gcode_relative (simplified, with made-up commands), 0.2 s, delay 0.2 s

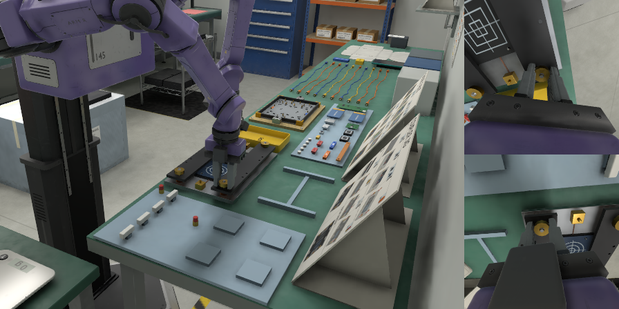R 428 32 51, 0 0 -100, -99 -10 0, 27. L 290 322 50, 0 0 -100, -88 48 0, 25. Base. Camera 846 -834 597, -38 82 -44, 90 44 4

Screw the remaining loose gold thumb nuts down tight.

T1 G91 G1 X0.2 Y-0.3 Z-0.2 A0.0 B0.0 C0.4 S40.3
T2 G91 G1 X0.0 Y0.0 Z0.0 A0.0 B0.0 C0.0 S40.3
